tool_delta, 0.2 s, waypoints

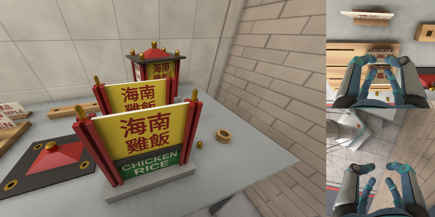R 436 -15 -2, 0 100 0, 98 0 -18, 37, tips 0 -25 123, 25 0 124, 0 25 123, -25 0 123. L -592 189 280, 2 100 0, 44 -1 90, 28, tips 0 21 123, 21 0 123, 0 -20 123, -21 0 123. Base. Head 15 35. Camera 308, 0 57 82, 100 0 0

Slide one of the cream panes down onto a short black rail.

R500500500500500500501t500499500i501500500m500500500r500500500 L500500518500500500501t500499500i500500500m500500500r500500500 B500500500 E500500
